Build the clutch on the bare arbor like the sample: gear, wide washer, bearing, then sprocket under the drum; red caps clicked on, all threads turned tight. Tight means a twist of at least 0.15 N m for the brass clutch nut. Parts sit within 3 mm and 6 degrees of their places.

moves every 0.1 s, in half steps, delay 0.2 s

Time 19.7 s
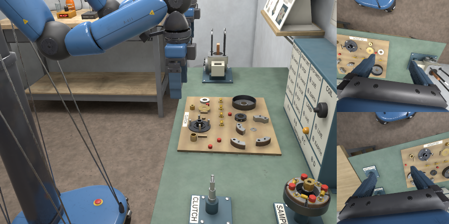C530 R505589432500600500518500598094e428552435 L518589552500600500518500598094e442555546

hold
R493502507 L492500499499498496500
R485506519 L480502499500496490500
R470514539 L453506499502492488500
R453524560 L425510500500486490500
R442530576 L407512501499484494500
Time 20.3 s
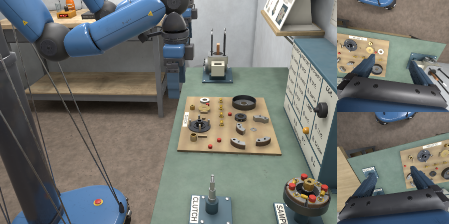C530 R503590435500600500518500598094e427553435 L515589552505600500516499599094e439557545

R436532581 L399514500499482496500
R435534584 L394516499498480498500
R437534583 L394516499498480500500
R439534583 L396514499499482504500
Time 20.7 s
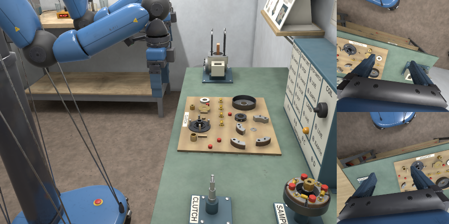C530 R490597452500600500518500598094e415558440 L494592552510600501503499600094e418564544

R438534581 L396514499499482506500
R443532576 L394516499497482509500
R450528567 L392516499498482511500
R462520551 L402514498499482508500
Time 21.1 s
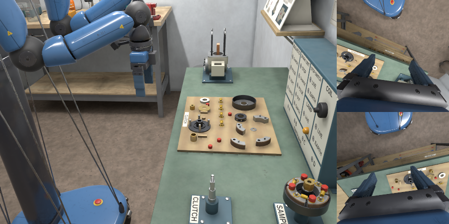C530 R476605470500600499518501598094e403562444 L471595551507600501488500599094e395566541

R475512532 L416512497499484506500
R486506516 L437510498499488506500
L461506498499494504500
L482502499500496502500
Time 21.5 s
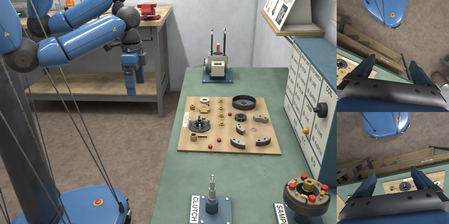C530 R468608480500600500518500598094e398563445 L450598551502600500475500597094e376563538

hold
hold
hold
L498500500
